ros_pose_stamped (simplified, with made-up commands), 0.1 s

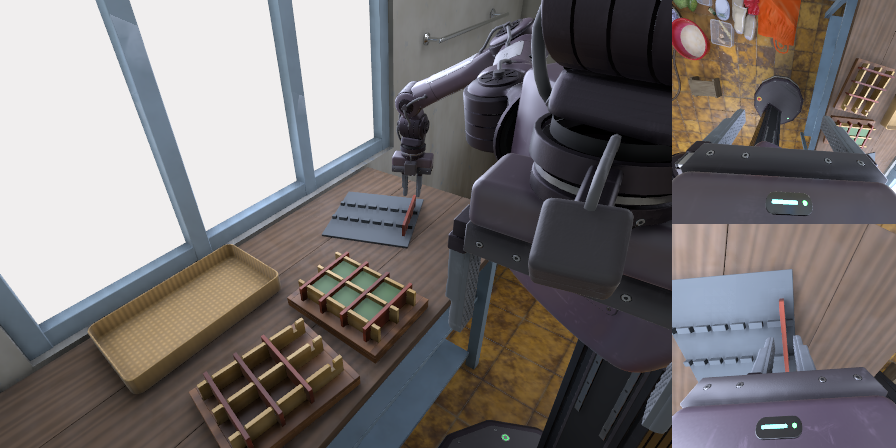R -7 -675 90, 0 0 -100, -81 59 0, 27. L 299 153 486, 0 0 -100, 53 -85 0, 110. Base. Camera 461 280 714, -19 -80 -57, -95 29 -9
right_pose: {position: {x: -0.0066, y: -0.6753, z: 0.0902}, orientation: {x: -0.455, y: 0.891, z: -0.001, w: 0.002}}
right_gripper: {position: 0.0266}
left_pose: {position: {x: 0.2990, y: 0.1529, z: 0.4859}, orientation: {x: -0.961, y: -0.278, z: -0.001, w: 0.001}}
left_gripper: {position: 0.1100}
base: {forward: 0.0000, left: 0.0000, turn_left: 0.000}

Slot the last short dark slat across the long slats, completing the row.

right_pose: {position: {x: -0.0060, y: -0.6754, z: 0.0902}, orientation: {x: -0.451, y: 0.893, z: 0.000, w: 0.002}}
left_pose: {position: {x: 0.2989, y: 0.1527, z: 0.4859}, orientation: {x: -0.961, y: -0.278, z: -0.001, w: 0.001}}
base: {forward: 0.0001, left: 0.0000, turn_left: 0.000}
